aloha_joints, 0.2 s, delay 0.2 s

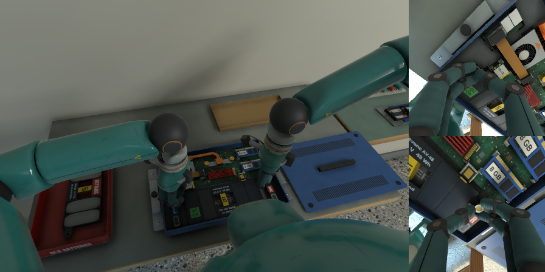R joints 101 54 -101 127 -93 64 -45, 325 -115 40, -1 1 -100, 73 -68 -1, 4, tips 0 -10 145, 12 13 145, -12 8 146. L joints 70 51 -65 126 -103 93 44, 331 114 46, 0 -1 -100, 72 -69 1, 0, tips 0 5 143, 12 -9 146, -12 -5 145. Torso joints 484. Base. Camera 49 127 592, 63 -17 -76, -24 -97 2
[1.228, 0.883, -1.126, 2.201, -1.792, 1.625, 0.770, 0.00, 0.000, 0.005, 0.143, 0.012, -0.009, 0.146, -0.012, -0.005, 0.145, 1.754, 0.942, -1.756, 2.211, -1.630, 1.117, -0.780, 0.03, 0.000, -0.010, 0.145, 0.012, 0.013, 0.145, -0.012, 0.008, 0.146, 0.484, 0.000, 0.000, 0.000]

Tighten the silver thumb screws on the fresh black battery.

[1.200, 0.875, -1.094, 2.196, -1.804, 1.660, 1.173, 0.12, 0.000, 0.018, 0.146, 0.012, -0.017, 0.147, -0.012, -0.017, 0.147, 1.763, 0.948, -1.750, 2.212, -1.614, 1.124, -0.832, 0.07, 0.000, -0.013, 0.145, 0.012, 0.016, 0.146, -0.012, 0.011, 0.146, 0.484, 0.000, 0.000, 0.000]
